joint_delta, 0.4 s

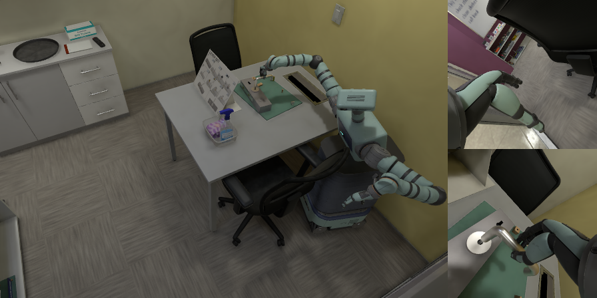R joints -7 114 30 84 109 -108 115, 506 -611 173, -6 -2 -100, 23 -97 1, 14, tips 13 25 104, 20 52 106, 5 52 105. L joints -50 65 94 133 127 -88 39, 326 455 175, 0 0 -100, -100 0 0, 81, tips 13 10 103, 18 -89 104, 3 -89 105. Torso joints 82. Base. Camera 1088 1104 1440, -12 -65 -75, -99 16 2

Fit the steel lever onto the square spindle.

R497500497502497508501486t501510497i499495499m500496498 B500500500
